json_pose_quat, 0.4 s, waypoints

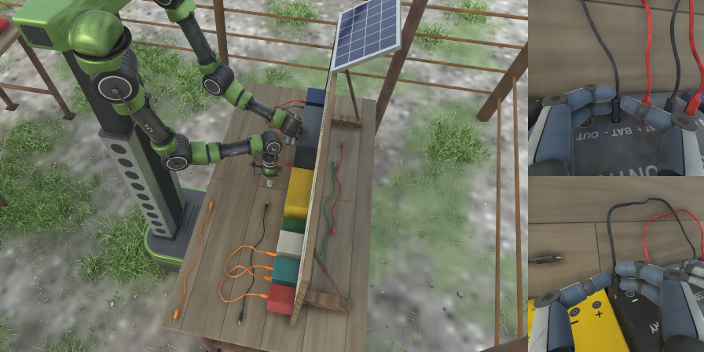R 480 -29 943, -1 37 -93, -7 93 37, 6, tips 0 -14 127, 12 8 130, -12 10 131. L 533 214 901, -1 16 -99, 6 99 16, 6, tips 0 13 127, 12 -9 130, -12 -11 130. Base. Camera 615 -904 2248, -11 55 -83, 98 20 0
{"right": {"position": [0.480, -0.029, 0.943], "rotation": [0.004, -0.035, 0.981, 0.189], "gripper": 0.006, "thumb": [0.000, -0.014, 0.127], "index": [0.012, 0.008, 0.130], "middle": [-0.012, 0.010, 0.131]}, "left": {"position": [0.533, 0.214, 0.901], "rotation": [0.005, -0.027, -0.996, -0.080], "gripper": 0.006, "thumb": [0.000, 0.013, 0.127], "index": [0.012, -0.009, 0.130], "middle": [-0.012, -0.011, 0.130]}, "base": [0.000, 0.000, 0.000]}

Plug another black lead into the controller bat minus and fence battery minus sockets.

{"right": {"gripper": 0.000, "thumb": [0.000, -0.007, 0.124], "index": [0.012, 0.001, 0.126], "middle": [-0.012, 0.002, 0.126]}, "left": {"position": [0.549, 0.214, 0.902], "gripper": 0.000, "thumb": [0.000, 0.003, 0.121], "index": [0.012, 0.000, 0.125], "middle": [-0.012, 0.000, 0.124]}}
